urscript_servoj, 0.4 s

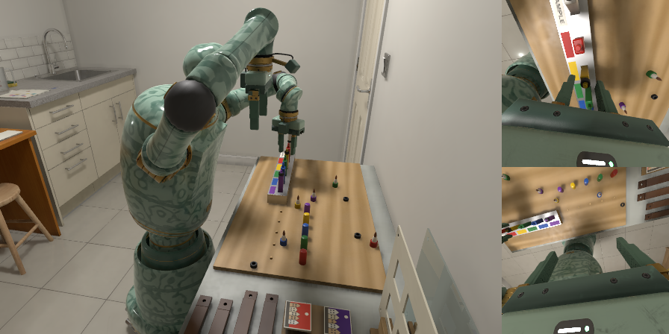R joints 157 39 -87 106 -96 141 -158, 378 -164 341, 0 0 -100, 0 -100 0, 110. L joints 127 46 -92 128 143 -111 6, 424 163 119, 0 0 -100, 93 -37 1, 38. Torso joints 160. Base. Camera 525 -963 590, -19 88 -43, 98 21 -1
servoj([2.7463, 0.6884, -1.5231, 1.8542, -1.6715, 2.4537, -2.7553]) # right
rq_move(0) # right
servoj([2.2139, 0.8006, -1.6030, 2.2330, 2.5023, -1.9331, 0.1081]) # left
rq_move(166) # left
set_torso([0.160])
set_base([0.000, 0.000, 0.0000])

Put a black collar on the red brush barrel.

servoj([2.2908, 0.8191, -1.6026, 2.1747, 2.6058, -1.9908, 0.0974]) # left
rq_move(165) # left
set_base([0.000, 0.000, 0.0002])
